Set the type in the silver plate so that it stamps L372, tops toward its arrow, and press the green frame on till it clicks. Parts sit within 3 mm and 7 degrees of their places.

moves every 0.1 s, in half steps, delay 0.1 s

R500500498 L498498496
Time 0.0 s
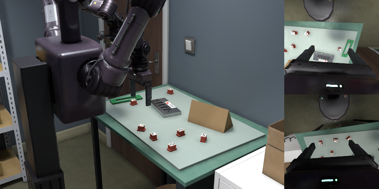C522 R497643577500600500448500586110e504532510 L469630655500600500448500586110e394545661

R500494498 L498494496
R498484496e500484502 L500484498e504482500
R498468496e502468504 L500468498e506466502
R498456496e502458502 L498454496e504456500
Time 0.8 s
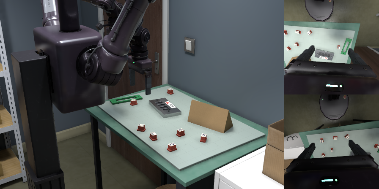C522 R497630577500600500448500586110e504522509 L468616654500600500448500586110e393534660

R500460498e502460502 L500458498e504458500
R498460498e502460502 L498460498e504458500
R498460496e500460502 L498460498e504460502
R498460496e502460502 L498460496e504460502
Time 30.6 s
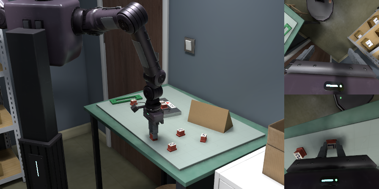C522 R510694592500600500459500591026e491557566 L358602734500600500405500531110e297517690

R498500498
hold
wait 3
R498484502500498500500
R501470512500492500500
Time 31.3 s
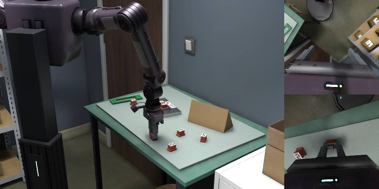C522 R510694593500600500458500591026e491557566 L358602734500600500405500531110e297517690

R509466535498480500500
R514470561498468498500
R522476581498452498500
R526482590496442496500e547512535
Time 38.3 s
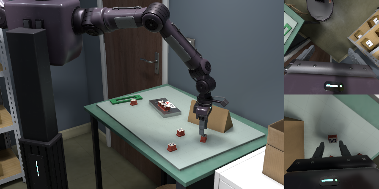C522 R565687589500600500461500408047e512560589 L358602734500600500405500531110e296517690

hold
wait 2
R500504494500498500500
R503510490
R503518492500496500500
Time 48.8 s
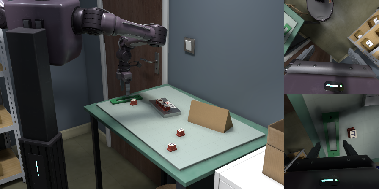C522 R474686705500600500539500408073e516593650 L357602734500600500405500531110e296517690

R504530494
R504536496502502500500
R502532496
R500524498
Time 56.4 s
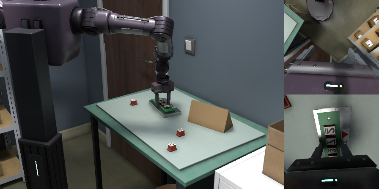C522 R526692672501600500593499537053e522577613 L356602734500600500405500531110e297517691

R498520496
R498510496
R498504496
R496500496
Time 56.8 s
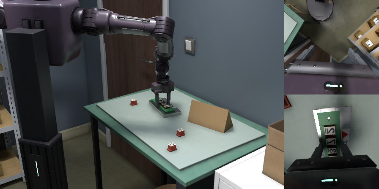C522 R526692672501600500593499537053e522577613 L357602734500600500405500531110e297517690

R496496496
R496494498
hold
hold
hold
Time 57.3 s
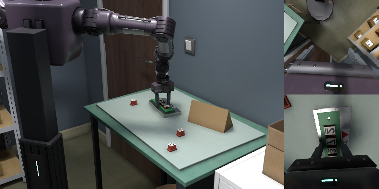C522 R526692672501600500593499537053e522577612 L358602734500600500405500531110e296517690

R496494498500500502517
hold
hold
hold
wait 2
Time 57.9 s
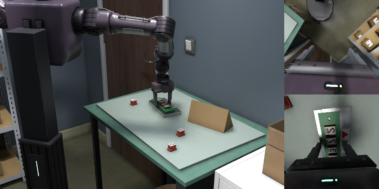C522 R525691671500600500593500537070e522576612 L357602734500600500405500531110e296517690

R500492498
R500480498
R496462498
R492448497
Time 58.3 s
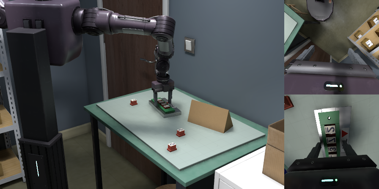C522 R526689671500600500593500537070e521576611 L358602734500600500405500531110e296517690

R488442495
R486444495
R488454497
R492468499
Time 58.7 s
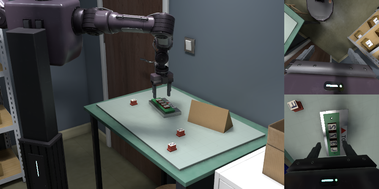C522 R524678671500600500593500537070e520572606 L357602734500600500405500531110e296517690

R494480498
R496488498
R496494498
hold
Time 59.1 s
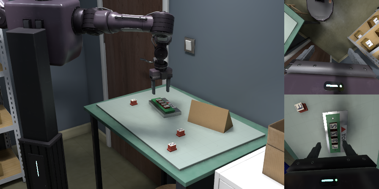C522 R523673671500600500593500537070e520571604 L358602734500600500405500531110e296517690

hold
hold
hold
hold
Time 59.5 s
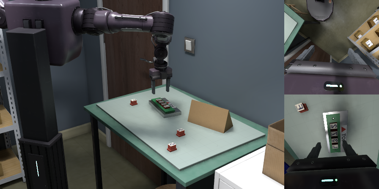C522 R523673670500600500593500537070e520571604 L358602734500600500405500531110e296517690

hold
hold
hold
hold
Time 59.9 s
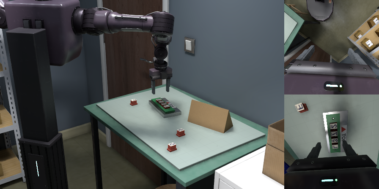C522 R523673671500600500593500537070e520571604 L358602734500600500405500531110e296517690

done
